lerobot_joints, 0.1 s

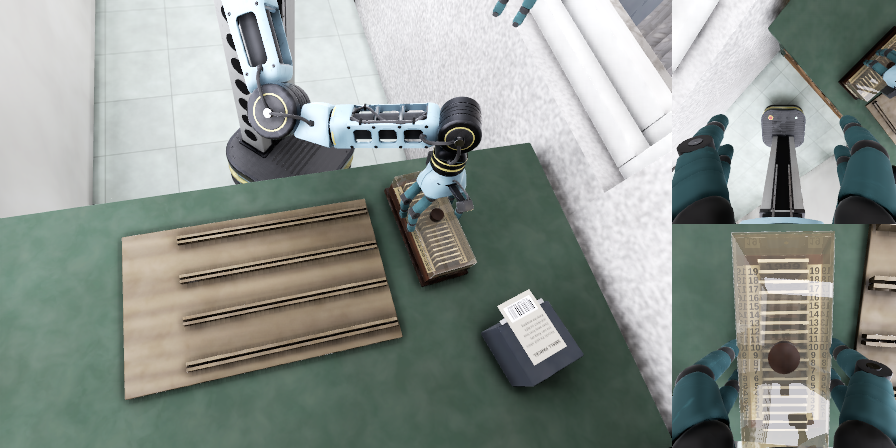R joints 40 32 -29 86 31 -101 150, 568 -310 64, 20 -17 -97, -65 -76 0, 85, tips 18 -50 132, 19 51 132, -19 51 132, -19 -51 132. L joints 120 6 -99 65 -61 98 -32, 494 -4 335, 0 0 -100, 0 -100 0, 112, tips 19 66 131, 19 -66 131, -19 -66 131, -19 66 131. Torso joints 679. Base. Camera 526 -727 759, -14 38 -92, 84 54 10
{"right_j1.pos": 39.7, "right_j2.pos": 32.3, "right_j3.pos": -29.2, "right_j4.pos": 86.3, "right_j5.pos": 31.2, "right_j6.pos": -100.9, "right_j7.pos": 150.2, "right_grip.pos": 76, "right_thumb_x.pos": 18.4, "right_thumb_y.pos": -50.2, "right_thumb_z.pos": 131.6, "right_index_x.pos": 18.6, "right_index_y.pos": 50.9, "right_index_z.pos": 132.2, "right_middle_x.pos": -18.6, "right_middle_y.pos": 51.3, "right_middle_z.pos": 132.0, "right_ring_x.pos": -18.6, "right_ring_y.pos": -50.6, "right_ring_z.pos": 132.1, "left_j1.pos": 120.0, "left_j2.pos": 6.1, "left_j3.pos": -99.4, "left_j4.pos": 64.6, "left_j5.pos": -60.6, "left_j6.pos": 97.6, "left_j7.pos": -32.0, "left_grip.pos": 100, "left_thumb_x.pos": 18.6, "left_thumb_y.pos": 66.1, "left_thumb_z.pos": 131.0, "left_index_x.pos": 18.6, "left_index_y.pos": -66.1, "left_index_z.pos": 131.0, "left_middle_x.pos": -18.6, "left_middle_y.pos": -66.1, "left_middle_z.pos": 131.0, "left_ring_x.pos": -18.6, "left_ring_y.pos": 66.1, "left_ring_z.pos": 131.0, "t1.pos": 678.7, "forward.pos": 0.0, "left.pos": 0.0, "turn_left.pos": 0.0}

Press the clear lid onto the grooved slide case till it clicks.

{"right_j1.pos": 39.4, "right_j2.pos": 32.2, "right_j3.pos": -29.3, "right_j4.pos": 86.1, "right_j5.pos": 31.0, "right_j6.pos": -100.4, "right_j7.pos": 150.3, "right_grip.pos": 63, "right_thumb_x.pos": 18.4, "right_thumb_y.pos": -19.7, "right_thumb_z.pos": 129.6, "right_index_x.pos": 18.6, "right_index_y.pos": 2.3, "right_index_z.pos": 123.9, "right_middle_x.pos": -18.6, "right_middle_y.pos": 2.6, "right_middle_z.pos": 124.8, "right_ring_x.pos": -18.6, "right_ring_y.pos": -3.0, "right_ring_z.pos": 124.8, "left_j1.pos": 119.9, "left_j2.pos": 6.0, "left_j3.pos": -99.5, "left_j4.pos": 64.4, "left_j5.pos": -60.6, "left_j6.pos": 97.7, "left_j7.pos": -32.1, "left_grip.pos": 100, "left_thumb_x.pos": 18.6, "left_thumb_y.pos": 66.1, "left_thumb_z.pos": 131.0, "left_index_x.pos": 18.6, "left_index_y.pos": -66.1, "left_index_z.pos": 131.0, "left_middle_x.pos": -18.6, "left_middle_y.pos": -66.1, "left_middle_z.pos": 131.0, "left_ring_x.pos": -18.6, "left_ring_y.pos": 66.1, "left_ring_z.pos": 131.0, "t1.pos": 678.6, "forward.pos": 0.0, "left.pos": 0.0, "turn_left.pos": 0.0}
